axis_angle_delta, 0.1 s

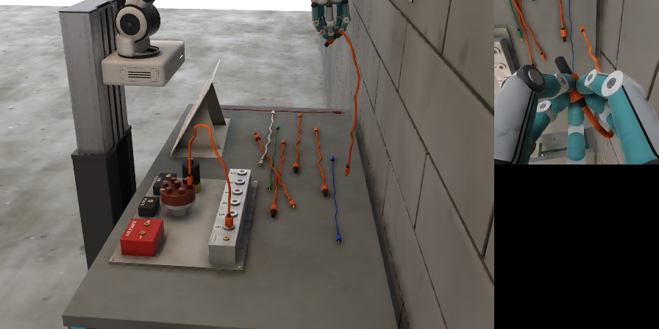R 675 -86 496, 13 -2 -99, 53 -84 9, 18, tips 0 -17 145, 13 -4 146, 11 13 146, -11 14 145, -14 -4 146. Base. Camera 582 -1735 832, -9 90 -42, 100 10 0

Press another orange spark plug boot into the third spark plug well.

position: 0.0 -0.2 0.0; rotation: 0.34 -0.94 -0.05 0.1; gripper: 0.4; thumb: 0.0 0.3 -0.1; index: -0.6 0.2 -0.3; middle: -0.5 -0.5 -0.3; ring: 0.4 -0.5 -0.3; little: 0.7 0.2 -0.4
base: -0.9 -3.3 0.0
